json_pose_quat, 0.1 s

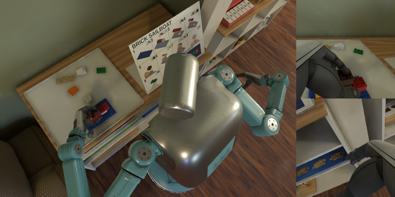R 78 -421 738, 26 79 -55, 76 -52 -40, 96, tips 15 -12 123, 21 106 124, 4 106 125. L 426 259 884, -7 -77 -64, -100 9 0, 22, tips 15 -21 124, 15 -73 126, 6 -43 71. Base. Camera 99 328 1823, 22 -29 -93, -69 -72 6
{"right": {"position": [0.078, -0.421, 0.738], "rotation": [0.365, -0.817, -0.327, -0.304], "gripper": 0.096, "thumb": [0.015, -0.012, 0.123], "index": [0.021, 0.106, 0.124], "middle": [0.004, 0.106, 0.125]}, "left": {"position": [0.426, 0.259, 0.884], "rotation": [0.314, 0.611, -0.669, 0.286], "gripper": 0.022, "thumb": [0.015, -0.021, 0.124], "index": [0.015, -0.073, 0.126], "middle": [0.006, -0.043, 0.071]}, "base": [0.000, 0.000, 0.000]}

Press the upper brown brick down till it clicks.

{"left": {"position": [0.425, 0.260, 0.872], "rotation": [0.314, 0.610, -0.669, 0.286], "gripper": 0.021, "thumb": [0.015, -0.020, 0.124], "index": [0.015, -0.072, 0.126], "middle": [0.006, -0.043, 0.072]}}
